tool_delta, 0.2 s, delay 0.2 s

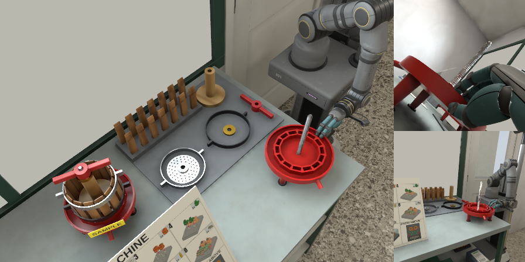R 350 967 680, -64 54 -55, -41 -84 -35, 5, tips 14 41 102, 20 61 105, 4 56 104. Base. Camera 1024, -5 80 59, 100 6 0

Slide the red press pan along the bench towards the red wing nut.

R500500499499500500506t500496500i500503500m500503500 B500500500
